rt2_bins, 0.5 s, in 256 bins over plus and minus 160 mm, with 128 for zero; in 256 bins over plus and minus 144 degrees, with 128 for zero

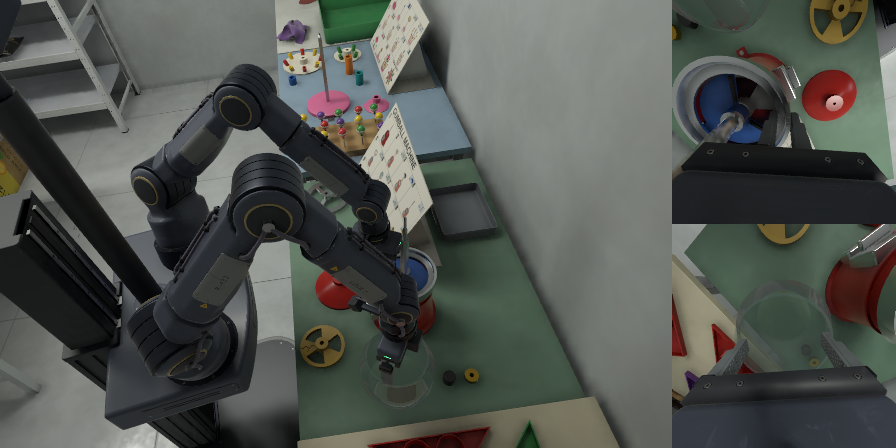R 446 -261 158, 0 0 -100, 65 76 0, 105. L 482 -42 169, 3 -2 -100, -76 65 -3, 17. Base. Camera 299 -638 1050, 11 65 -75, 96 -27 -10

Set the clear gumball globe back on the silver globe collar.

0 130 132 219 128 128 126 0 127 129 139 128 128 128 180 128 128 128
